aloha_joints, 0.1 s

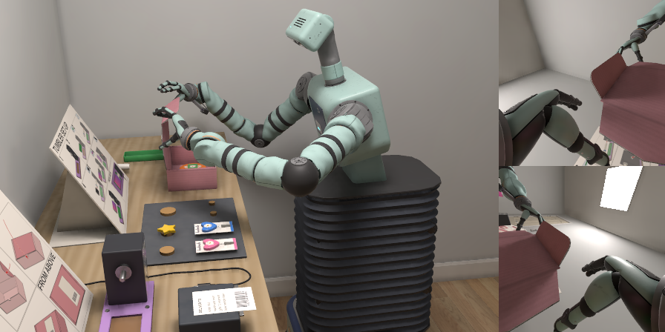R joints 43 33 13 104 105 -52 -49, 629 -211 221, 80 50 -34, 3 53 85, 81, tips 13 -10 103, 18 89 104, 3 90 105. L joints 67 69 -48 108 -76 -12 140, 635 111 213, 78 -52 -35, -4 52 -85, 81, tips 13 10 103, 18 -89 104, 3 -90 105. Torso joints 143. Base. Camera 563 1688 690, -11 -93 -36, -99 12 -3
[1.173, 1.202, -0.843, 1.887, -1.326, -0.214, 2.448, 1.00, 0.013, 0.010, 0.103, 0.018, -0.089, 0.104, 0.003, -0.090, 0.105, 0.758, 0.577, 0.228, 1.821, 1.839, -0.908, -0.847, 1.00, 0.013, -0.010, 0.103, 0.018, 0.089, 0.104, 0.003, 0.090, 0.105, 0.143, 0.000, 0.000, 0.000]

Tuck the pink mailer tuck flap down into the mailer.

[1.177, 1.204, -0.849, 1.890, -1.308, -0.218, 2.434, 1.00, 0.013, 0.010, 0.104, 0.018, -0.089, 0.105, 0.004, -0.090, 0.105, 0.758, 0.577, 0.228, 1.821, 1.838, -0.908, -0.847, 1.00, 0.013, -0.010, 0.103, 0.018, 0.089, 0.104, 0.003, 0.090, 0.105, 0.143, 0.000, 0.000, 0.000]
